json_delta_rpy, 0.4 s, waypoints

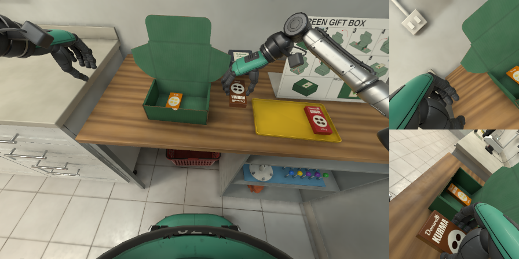R 536 -151 122, -1 0 -100, 10 99 0, 51, tips 15 13 124, 21 79 125, 4 79 125, -12 79 122, -28 76 109. L 497 296 232, 22 -3 -98, -96 15 -22, 29, tips 15 -25 124, 21 -68 126, 4 -69 125, -12 -70 122, -27 -71 109. Base. Head 0 49. Camera 124 0 480, 57 0 -82, 0 -100 0

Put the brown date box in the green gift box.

{"right": {"position": {"x": 30.4, "y": 162.0, "z": 6.0}, "rotation": {"roll": -0.2, "pitch": -0.2, "yaw": -0.5}, "grip": 0.38, "thumb": {"thumb_x": 0.2, "thumb_y": 10.9, "thumb_z": -0.9}, "index": {"index_x": -0.1, "index_y": -5.5, "index_z": -0.6}, "middle": {"middle_x": 0.2, "middle_y": -4.3, "middle_z": -0.8}, "ring": {"ring_x": 0.5, "ring_y": -1.3, "ring_z": -0.2}, "little": {"little_x": 0.1, "little_y": -0.5, "little_z": 0.0}}, "left": {"position": {"x": -0.2, "y": -0.1, "z": 0.1}, "thumb": {"thumb_x": -0.3, "thumb_y": -0.3, "thumb_z": -0.2}, "index": {"index_x": 0.0, "index_y": -0.3, "index_z": 0.1}, "middle": {"middle_x": 0.0, "middle_y": -0.1, "middle_z": 0.0}, "ring": {"ring_x": 0.0, "ring_y": -0.5, "ring_z": 0.0}, "little": {"little_x": 0.1, "little_y": 0.2, "little_z": 0.0}}}
